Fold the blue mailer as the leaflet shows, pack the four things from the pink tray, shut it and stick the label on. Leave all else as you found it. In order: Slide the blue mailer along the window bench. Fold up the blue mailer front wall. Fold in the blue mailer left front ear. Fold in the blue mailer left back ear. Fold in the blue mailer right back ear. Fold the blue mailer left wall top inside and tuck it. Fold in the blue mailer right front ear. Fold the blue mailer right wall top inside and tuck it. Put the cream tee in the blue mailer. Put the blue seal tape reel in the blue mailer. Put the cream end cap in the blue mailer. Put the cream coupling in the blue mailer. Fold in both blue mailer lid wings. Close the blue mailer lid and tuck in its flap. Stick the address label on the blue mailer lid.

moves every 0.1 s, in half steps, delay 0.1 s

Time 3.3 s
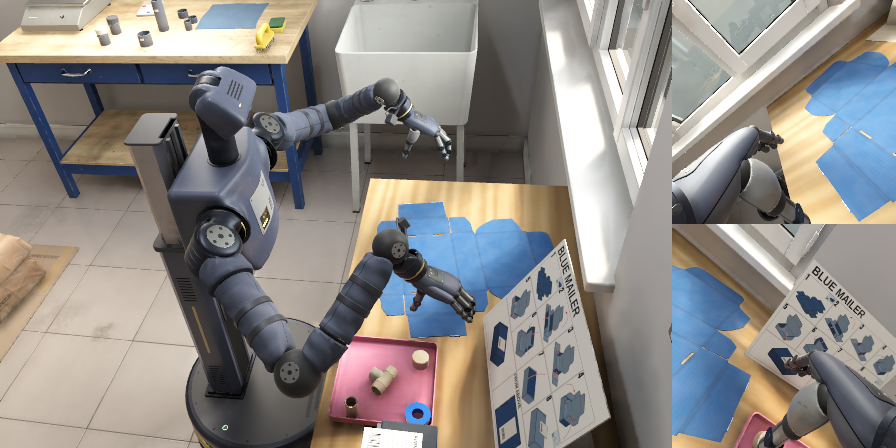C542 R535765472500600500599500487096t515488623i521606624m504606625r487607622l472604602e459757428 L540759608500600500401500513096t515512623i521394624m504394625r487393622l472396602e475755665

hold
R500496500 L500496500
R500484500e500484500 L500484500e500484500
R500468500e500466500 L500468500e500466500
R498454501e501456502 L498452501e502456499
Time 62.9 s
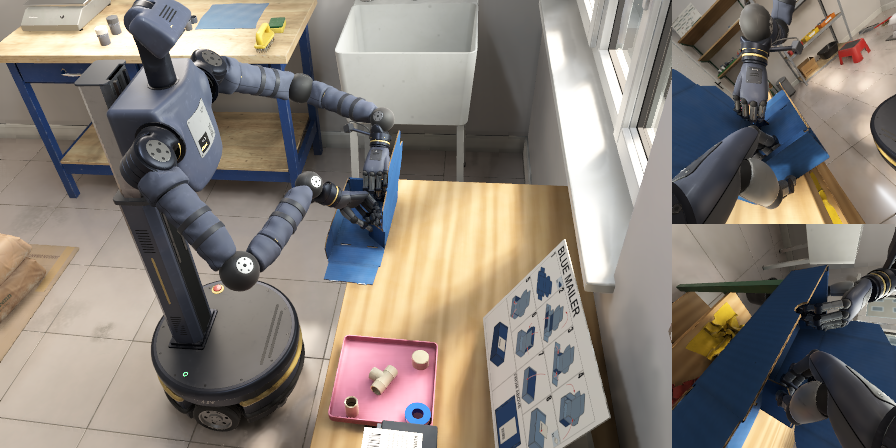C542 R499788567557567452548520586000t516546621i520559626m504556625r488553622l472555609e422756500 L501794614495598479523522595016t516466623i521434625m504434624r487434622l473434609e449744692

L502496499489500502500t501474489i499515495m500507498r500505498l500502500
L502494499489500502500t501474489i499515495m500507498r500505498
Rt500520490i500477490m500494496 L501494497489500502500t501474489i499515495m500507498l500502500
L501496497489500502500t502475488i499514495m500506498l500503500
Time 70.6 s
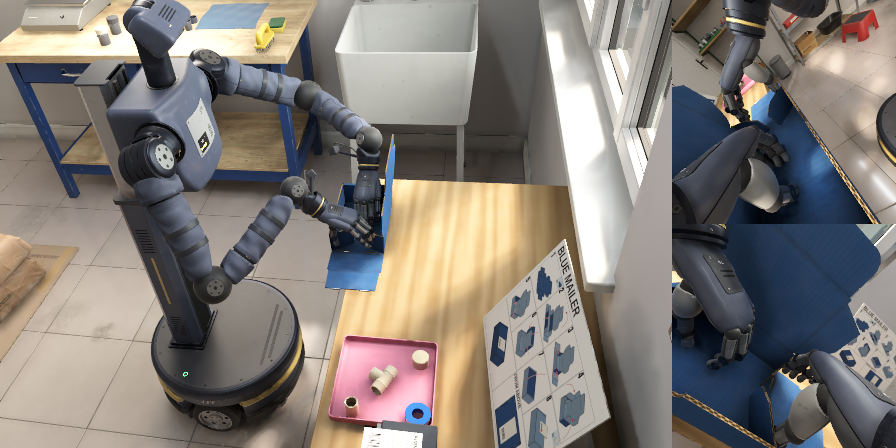C542 R487787557517598497597483485077t512502625i521593625m504593625r488594622l472595607e402775511 L494794588500600498516501599031t516477625i521431625m504430625r488430622l473428609e456743677

R511502546
R512502540
R508502523t501498499
R503500505 L500514500t498497500
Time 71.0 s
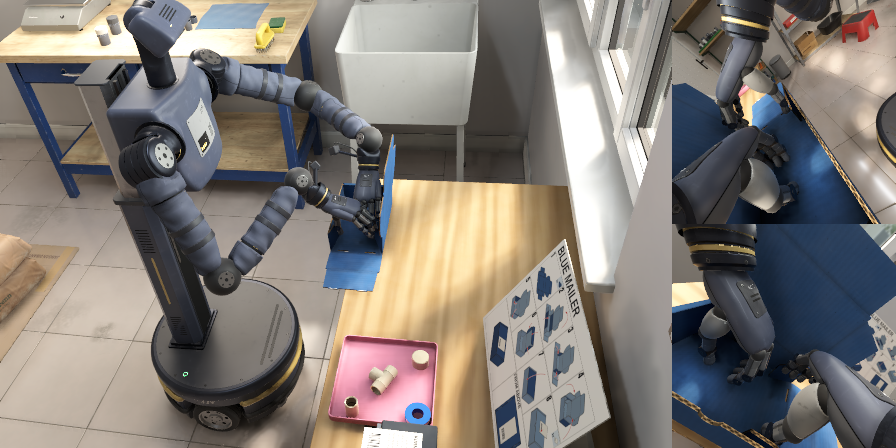C542 R489787566517598497597483485076t518502625i521593625m504593625r488594622l472595607e406776518 L494794588500600498516502599030t516476624i521431625m504430625r488430622l473428609e456743677

Rt500498500
Rt499498500
R502502499t498498500 Lt497497500
hold
Rt498498500
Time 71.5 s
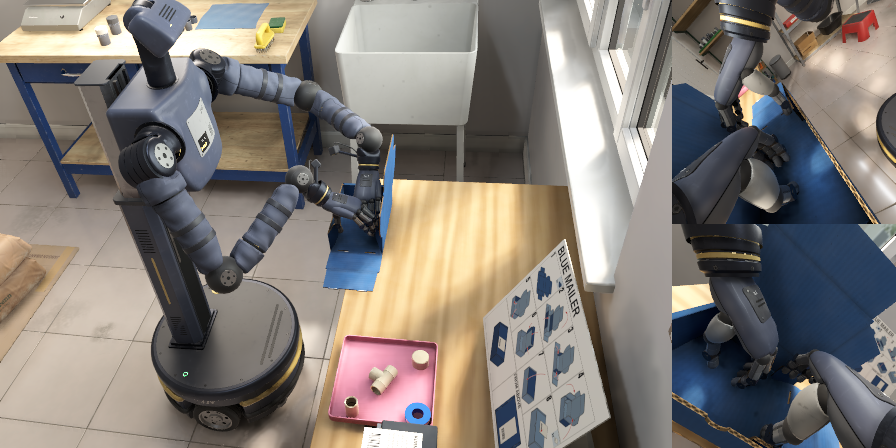C542 R489787566517598497597483484078t516500624i521593625m504593625r488594622l472595607e406776518 L494794588500600498516502599030t516476625i521431625m504430625r488430622l473428609e456743677

R501502497
Rt498499500
R502502499 Lt497497499
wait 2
R500498493
R497496481500502500500t500497499i500504500m500502500r500502500l500502499 L501514502t496497500
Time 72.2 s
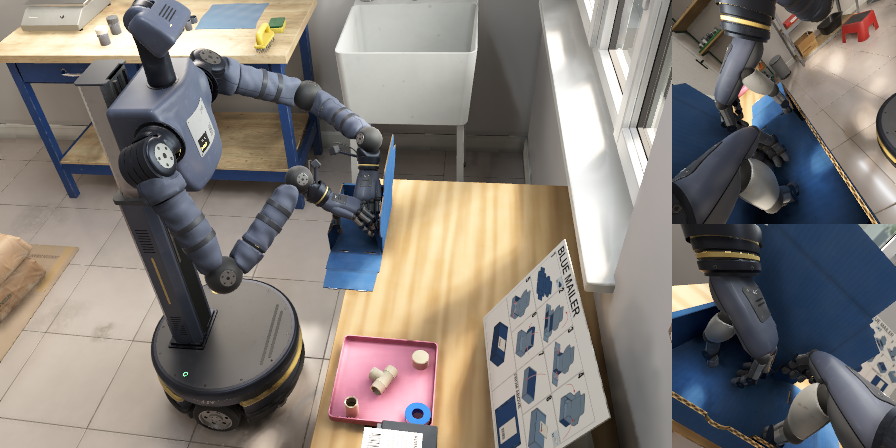C542 R489787566517598497597483484079t515500625i521593625m504593625r488594622l472595607e405776517 L494794588500600498516502599030t516476624i521431625m504430625r488430622l473428609e456743677

R492490462e489492469
R487484447500504500500t500499499i500502500m500501500r500500499l500501500e483490456 Lt496497500
R482478428503504501500t500499500m500499500r500499500
R479478416504502499500t500502500i500497500m500497500r500497500l500499501
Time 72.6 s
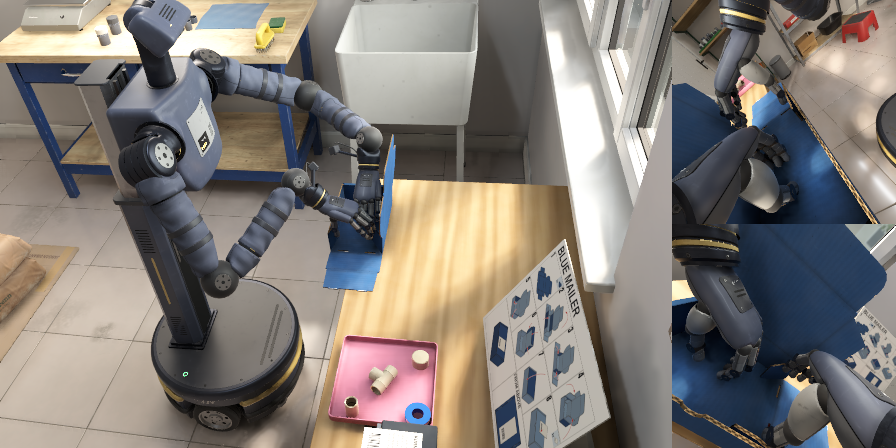C542 R486783557517598497597482482082t515499624i521596625m504595625r488595621l472595607e402774509 L494794588500600498516502599030t515476624i521431625m504430625r488430622l473428609e456743677

R470482414512506497500t500508501m500498500r500498500
R459490419522512493500t501514501i500495501m500497500r500497500l500497501
R450502427530516490500t500503500i500499500m500499500
R447512437536518489500t500505500i500495500m500497500r500497500l500499500
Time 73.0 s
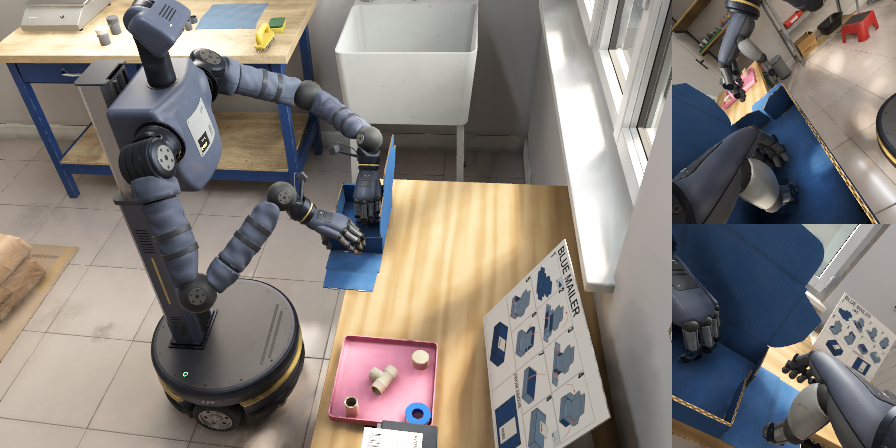C542 R478780539522597507595481474069t515508625i521592626m504592625r488592622l473591609e383772496 L494794588500600498516502599030t515476624i521431625m504430625r488430622l473428609e456743677

R448524446537520488500t500496499i500499499m500497500
R452534455537520488500t500502500m500499500r500497500l499500500
R456544462537520488500t500508500i500497500m500497500e378484503 Lt496497499
R457550466537520488500t500503500i500497500m500499500r500496500l499500499e385484518
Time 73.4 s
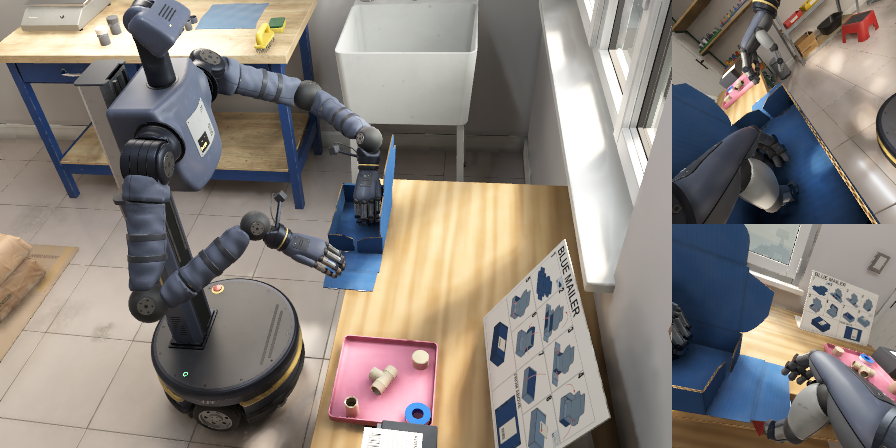C542 R467785529534589530588482455067t515508624i521590625m504589625r488589622l473587610e356769493 L494794588500600498516502599030t515476624i521431625m504430625r488430622l473428609e456743677

R456554469537520488500t500509500i500493501m500496500
R460554471536520489500t500499500i500498500m500499500
R469556482528516491500t500496500i500498500m500497500
R481558493520512494500 Lt496497500
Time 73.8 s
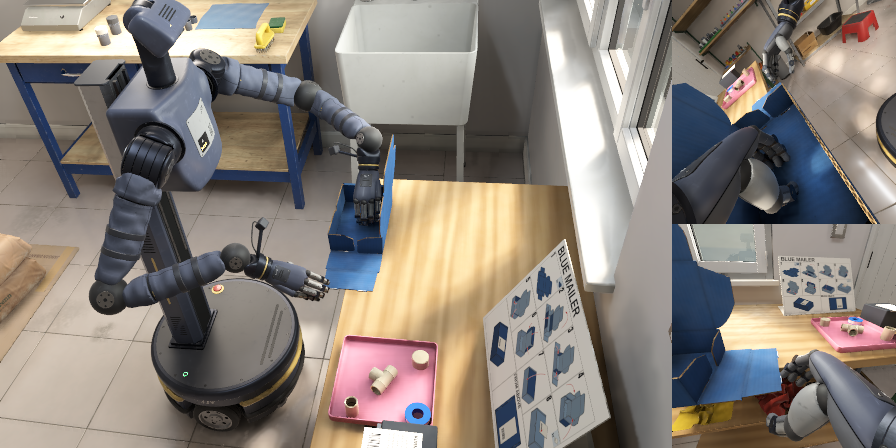C542 R458796524547575546579489439057t515514625i521585626m504586625r488585622l473584611e336767501 L494794588500600498516502599030t515475624i521431625m504430625r488430622l473428609e456743677

R495558508511506495500
R505554523
R514534532
R517512534
